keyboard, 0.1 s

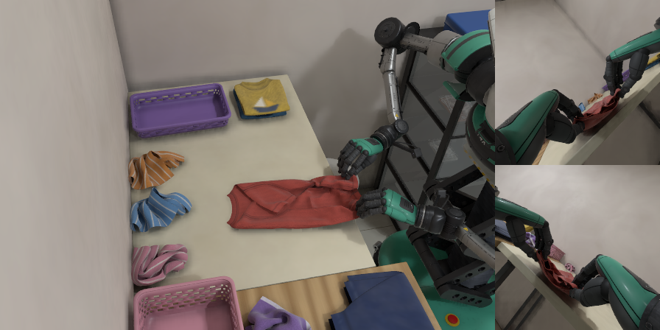R 289 967 958, -60 63 -49, -49 -77 -40, 1, tips 15 36 125, 20 53 126, 4 52 126, -13 47 122, -28 49 109. L 309 967 839, -75 61 26, 57 79 -20, 0, tips 16 -40 123, 21 -56 125, 4 -55 125, -13 -51 121, -27 -53 109. Base. Camera 1772, 0 69 72, 100 0 0

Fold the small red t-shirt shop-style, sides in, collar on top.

R> d1 r2 l1 x1 L> r3 s1 l1 x1
